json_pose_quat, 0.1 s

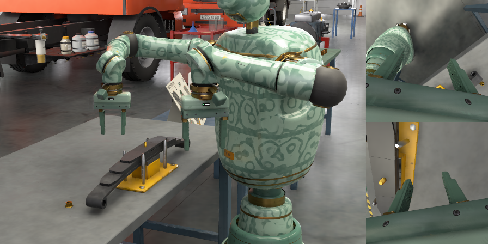R 479 -177 158, 1 1 -100, 89 -46 0, 53. L 407 292 227, -1 -1 -100, 95 -31 -1, 79. Base. Camera 1042 1431 619, -44 -86 -25, -89 45 0
{"right": {"position": [0.479, -0.177, 0.158], "rotation": [0.001, -0.854, -0.521, -0.005], "gripper": 0.053}, "left": {"position": [0.407, 0.292, 0.227], "rotation": [0.001, -0.810, -0.587, 0.008], "gripper": 0.079}, "base": [0.000, 0.000, 0.000]}

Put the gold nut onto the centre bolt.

{"right": {"position": [0.515, -0.197, 0.147], "rotation": [-0.004, -0.811, -0.584, -0.003], "gripper": 0.051}, "left": {"position": [0.407, 0.292, 0.228]}}
